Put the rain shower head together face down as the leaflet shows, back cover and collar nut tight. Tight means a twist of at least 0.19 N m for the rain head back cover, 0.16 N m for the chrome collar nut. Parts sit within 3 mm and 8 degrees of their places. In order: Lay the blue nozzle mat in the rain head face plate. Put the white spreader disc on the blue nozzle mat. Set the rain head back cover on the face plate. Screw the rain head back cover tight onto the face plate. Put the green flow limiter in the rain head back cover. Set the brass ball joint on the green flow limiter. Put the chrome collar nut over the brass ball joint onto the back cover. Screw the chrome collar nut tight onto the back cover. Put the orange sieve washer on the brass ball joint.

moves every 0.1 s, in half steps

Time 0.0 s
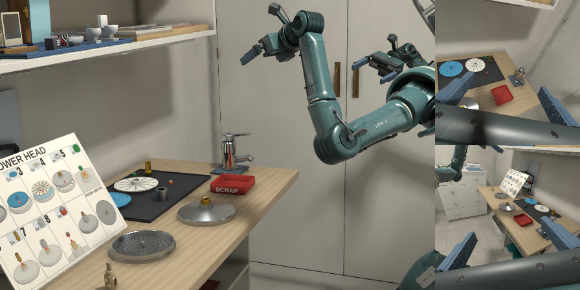C514 R623565729422524443438467571110e722601757 L526537638450543575582498557110e565580564

hold
R515502497
R541506492
R568508487
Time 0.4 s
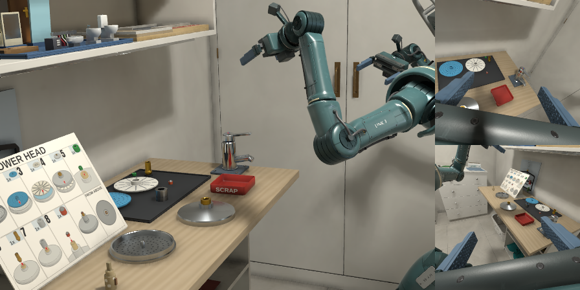C514 R629565728422524443438467571110e726602756 L526537638450544575582498556110e565580564

R589510481
R598512478
R596514479e583522442
R581512482
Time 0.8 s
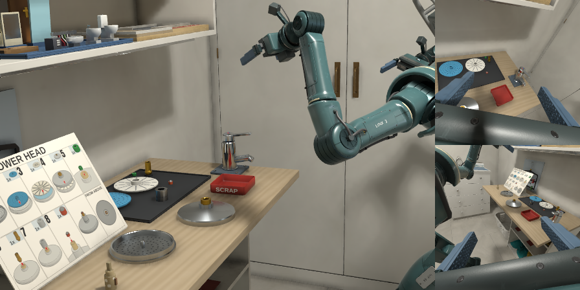C514 R649568724422524443438467571110e746603746 L527537638450543575583498556110e565580564

R564510486
R539506491500500500500
hold
R503500500
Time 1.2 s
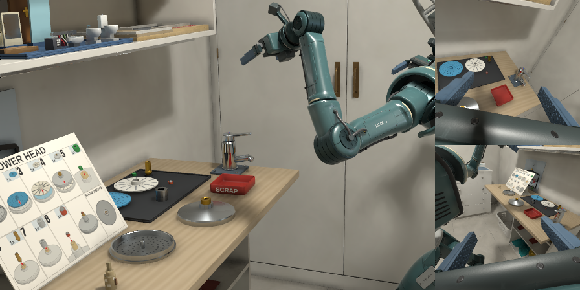C514 R656569722422524443438467571110e750609739 L527537638450543575582498556110e565580564

hold
hold
B501501501
B503504504
B505507508
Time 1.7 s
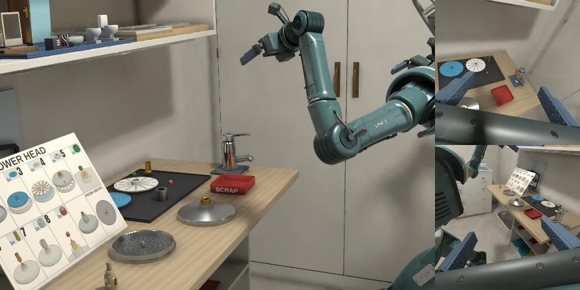C514 R655569722422524442437467571110e749609740 L526537637450543575582498557110e564580563

B508511513
B511514517
B514518520
B516522524
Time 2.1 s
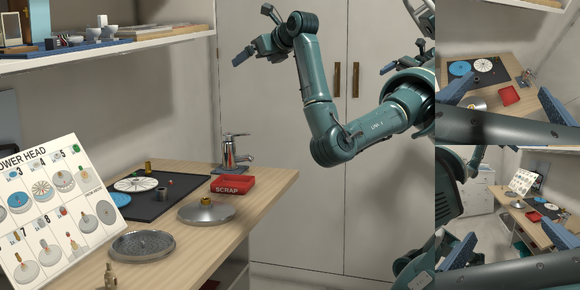C514 R644569720425524439434467568110e737609742 L519537629446543572579498561110e561580557

B518525527
B520527531
B522530534
B524532536
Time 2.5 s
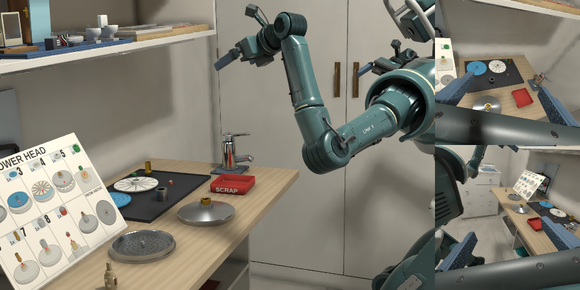C514 R626569716430524433429467562110e713609745 L508537615441543568574498567110e554580545

B525534538
B527536541
B528538542
B528540543
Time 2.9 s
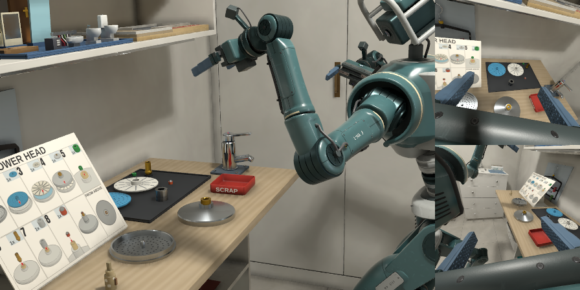C514 R595569705439524424421467552110e681609746 L492537590432543559565498576110e548580528

B528540544
B529540545
B529541546
B529541545
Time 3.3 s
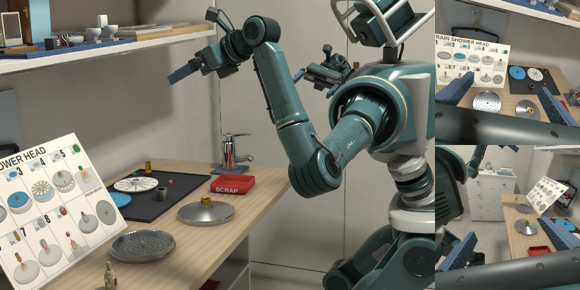C514 R566569690450524417415467541110e646609741 L479537562425544550554498584110e543580508

B529540544
B528539543
B527537542
B526536540
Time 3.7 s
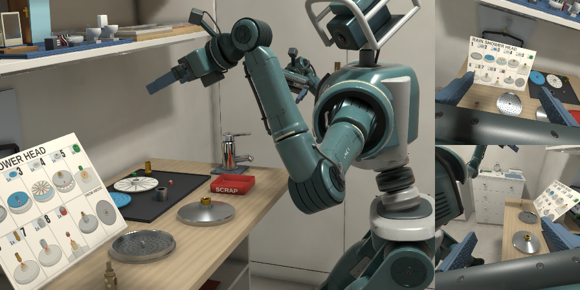C514 R539569671461524411410467530110e612609733 L470537533419544539543498590110e541580488

B524534538
B523532536
B521529533
B520526530
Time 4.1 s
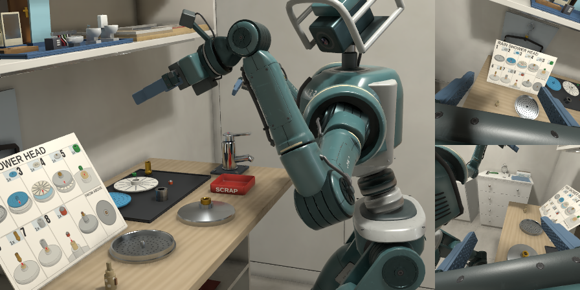C514 R520569653471524407408467520110e586609723 L466537508415543530533498594110e541580471

B518523526
B515520523
B512517519
B510514515
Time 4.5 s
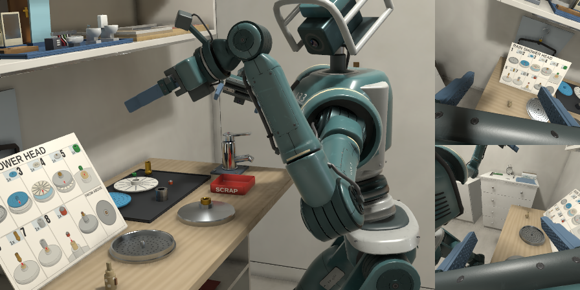C514 R509569642477524406407467514110e569609715 L465537494413544525526498596110e542580461

B508510511
B505506507
hold
hold
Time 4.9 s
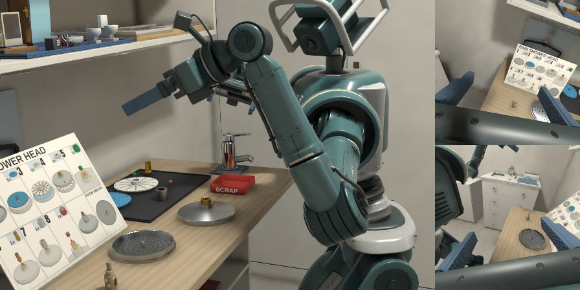C514 R505569636480524405406467511110e563609712 L465537487413544522524498597110e543580457

hold
hold
hold
R474504506503506497460
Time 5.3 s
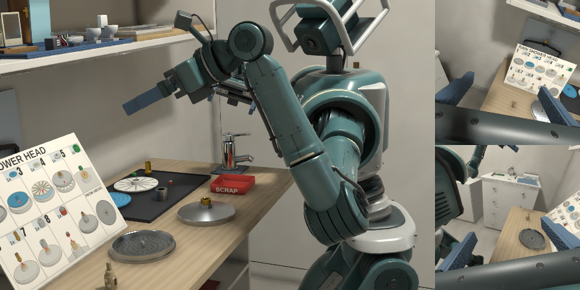C514 R505569637480524405406467511110e564609712 L465537487413543522524498597110e543580457

R444510513507514495460
R419516521509522492460
R404520523512530489460
R396526527514538486460
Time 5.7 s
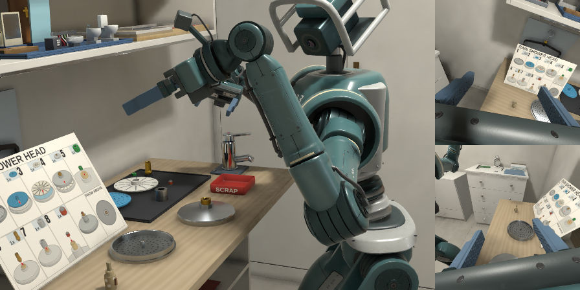C514 R489572640468532411407471523079e560600716 L465537487413543522524498597110e543580457

R393532527516542485467
R394538528516548482500
R398544531515552479500
R402550532514554475500
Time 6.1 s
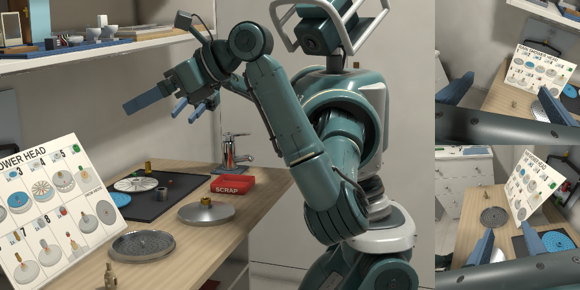C514 R467580647446548430416479551046e553588720 L465537487413543522524498597110e543580457

R403554531512556473500
R404556529509558474500
R406558530508560472500
R410558531506558471500
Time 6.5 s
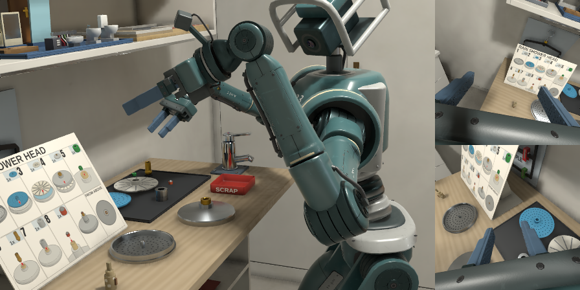C514 R446592654435564460440489580046e537591714 L465537487413544522524498597110e543580457

R413560528505558473500
R420568524502556473500
R428576520501554474500
R435582518498552477500
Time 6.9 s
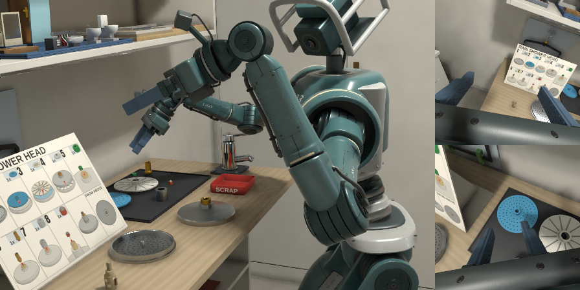C514 R429607659438578487475496597046e521594703 L465537487413544522524498597110e543580457

R440586515497548479500
R444588510496540480500
R449586507497534485500
R461572503498524490500
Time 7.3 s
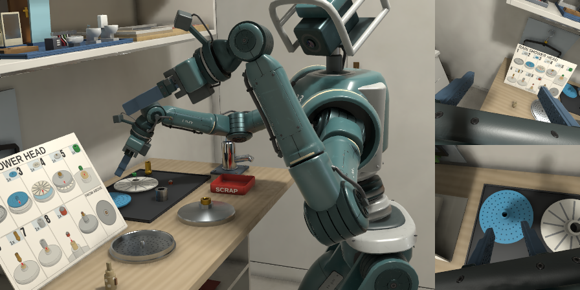C514 R417625663449586503505499600046e511598691 L465537487413544522524498597110e543580457

R472552502498512496500
R486528501498504499500
hold
R500502497
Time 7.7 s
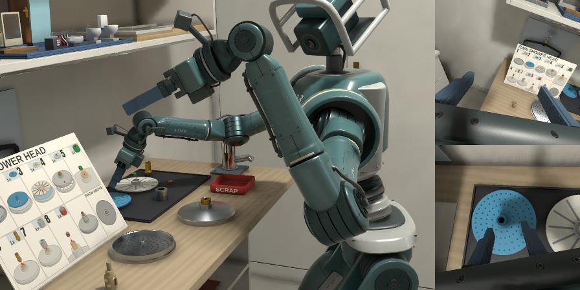C514 R414632663451587505511500599046e509599687 L465537487413544522524498597110e543580457

hold
R497504497
R491514489
R484528481500500500494
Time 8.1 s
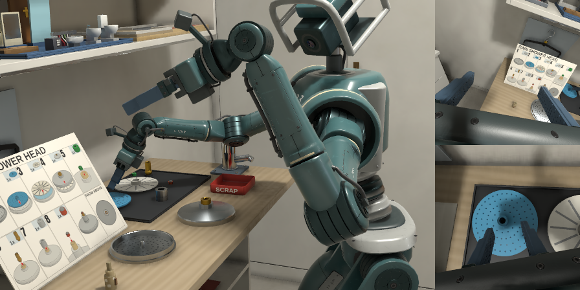C514 R413633663451587505511500599046e508599686 L465537487413543522524498597110e543580457

R480538486
R480540496500500500494
R482532503500500500493
R486524501
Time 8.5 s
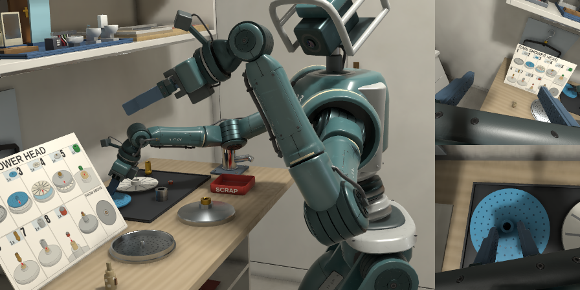C514 R409641660451587505510500599033e506601681 L465537487413544522524498597110e543580457

R492512501
hold
hold
R500500500500500500494
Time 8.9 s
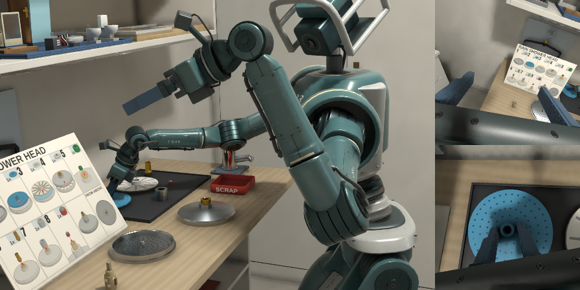C514 R408643661451587505511500599033e506601680 L465537487413543522524498597110e543580457

hold
R500500500500500500494
hold
R500500500500500500494
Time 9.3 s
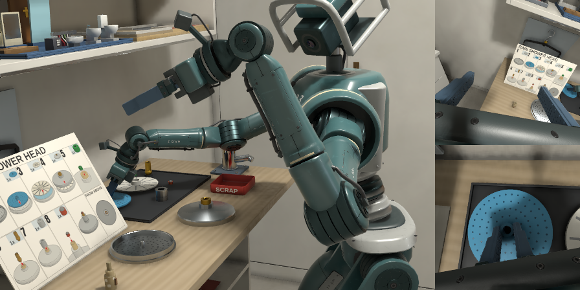C514 R408643661451587505511500599021e506601680 L465537487413543522524498597110e543580457

hold
R500500500500500500494
hold
hold
R501472498500498500500
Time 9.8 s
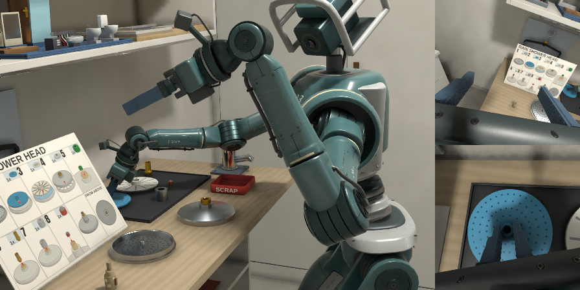C514 R408643661451587505511500599020e506601680 L465537487413543522524498597110e543580457

R501440498500496500500
R508410496500492500500e496474515
R516398493500488500500e499474517
R530396486500484500500
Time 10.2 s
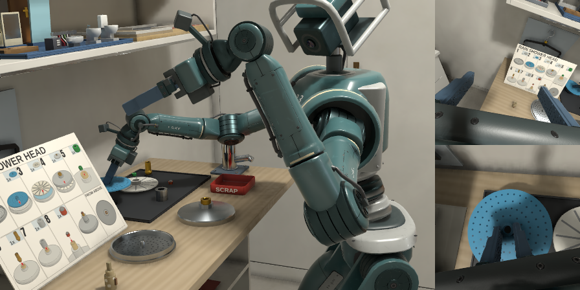C514 R410626660451587502505500600020e505596683 L465537487413543522524498597110e543580457

R545402478500482500500
R566420472500480500500
R581438464500478500500
R593462458500476500500
